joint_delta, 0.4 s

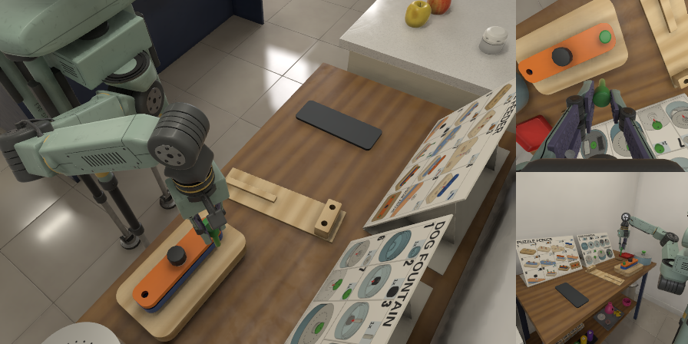R joints 74 114 -69 88 -65 109 48, 669 -198 1054, 1 0 -100, 41 91 0, 22. Torso joints 586. Base. Camera 993 -408 1689, -41 45 -80, 80 59 -8

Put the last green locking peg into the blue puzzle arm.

R594477519477469532383494
